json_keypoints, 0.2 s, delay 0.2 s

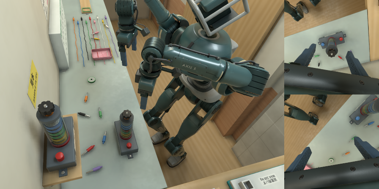R 411 -87 321, -8 9 -99, 78 63 0, 110. L 477 145 310, -1 0 -100, 74 67 0, 78. Base. Camera 788 509 856, -42 -52 -74, -84 54 9
{"right": {"points": [420.2, -98.7, 439.9, 360.5, -128.4, 320.8, 461.4, -46.5, 320.7]}, "left": {"points": [477.3, 145.3, 430.2, 512.8, 178.3, 310.1, 440.5, 112.6, 310.4]}, "base": [0.0, 0.0, 0.000]}

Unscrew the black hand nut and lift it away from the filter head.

{"right": {"points": [441.1, -120.6, 409.1, 371.9, -123.4, 291.5, 491.6, -72.7, 291.8]}, "left": {"points": [515.0, 123.4, 387.9, 555.4, 143.9, 267.9, 474.5, 102.7, 267.9]}, "base": [-0.1, -0.1, 0.000]}
